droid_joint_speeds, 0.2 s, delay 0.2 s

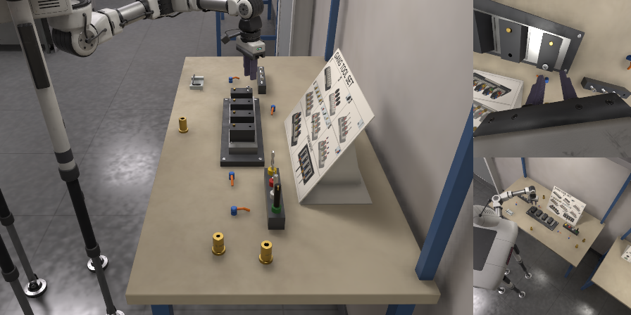R joints -29 95 85 94 84 94 112, 753 -176 1002, 0 -2 -100, -5 100 -2, 30. Torso joints 676. Base. Camera 122 -1378 1610, 35 74 -57, 90 -44 0

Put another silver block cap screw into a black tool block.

[-0.13, 0.00, 0.07, -0.55, 0.06, 0.02, 0.16, 0.73, 0.000, 0.000, 0.000, 0.00]
